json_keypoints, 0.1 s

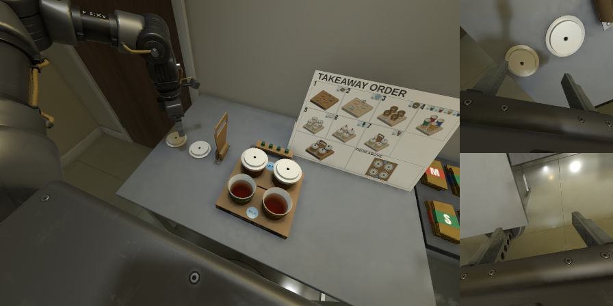R 339 -505 1060, 0 0 -100, 0 -100 0, 110. L 499 388 911, -1 0 -100, -74 -67 1, 88. Base. Head 23 53. Camera 119 29 1379, 56 24 -80, 39 -92 0
{"right": {"points": [338.9, -505.4, 1180.4, 339.0, -440.3, 1060.4, 339.0, -570.3, 1060.3]}, "left": {"points": [499.9, 387.6, 1030.5, 459.0, 351.4, 910.8, 539.2, 423.6, 910.2]}, "base": [0.0, 0.0, 0.000], "head": [0.399, 0.919]}

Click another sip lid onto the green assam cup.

{"right": {"points": [339.1, -505.5, 1180.2, 339.1, -440.5, 1060.2, 339.1, -570.5, 1060.2]}, "left": {"points": [501.6, 415.4, 994.4, 461.4, 379.4, 874.4, 541.5, 451.7, 874.4]}}
